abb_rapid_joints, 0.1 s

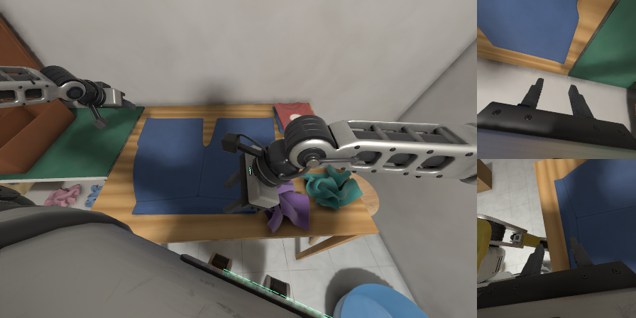R joints 83 19 -95 120 -92 53 -12, 250 98 172, -21 53 -82, 93 37 0, 50. L joints 18 98 -41 94 69 -30 40, 450 598 164, 62 25 -74, -37 93 0, 50. Torso joints 403. Base. Head 20 52. Camera 111 26 509, 58 21 -79, 34 -94 0
T_ROB_R: MoveAbsJ [83.0,18.5,-94.8,120.3,-92.5,52.9,-12.1], vmax, fine, tool0;
T_ROB_R: g_MoveTo 50.0;
T_ROB_L: MoveAbsJ [18.3,98.1,-41.2,93.8,69.0,-29.7,39.6], vmax, fine, tool0;
T_ROB_L: g_MoveTo 50.0;
Set_torso [403.1];
Set_base [0.0,0.0,0.0];
Set_head [20.0,52.0];

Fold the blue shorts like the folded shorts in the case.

T_ROB_R: MoveAbsJ [83.6,18.6,-94.0,120.6,-91.6,53.5,-11.8], vmax, fine, tool0;
T_ROB_L: MoveAbsJ [18.8,98.8,-40.9,94.1,70.1,-30.3,38.9], vmax, fine, tool0;
Set_torso [375.3];
Set_head [19.9,52.1];
